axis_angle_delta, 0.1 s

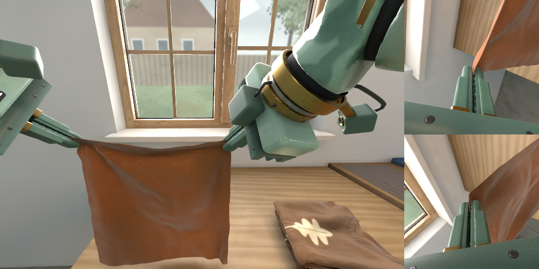R 510 -51 1087, 66 32 -68, -71 -2 -70, 2. L 512 241 1092, 70 -11 -71, -71 0 -70, 2. Base. Head 0 17. Camera 281 0 1175, 95 0 -30, 0 -100 0

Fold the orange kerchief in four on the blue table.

right position: 1.7 0.0 -1.8; rotation: -0.01 1.00 0.00 1.0; gripper: 0.0
left position: 1.8 0.0 -1.8; rotation: -0.01 1.00 0.00 1.0; gripper: 0.0
base: 0.0 0.0 0.0
head: -0.1 0.1
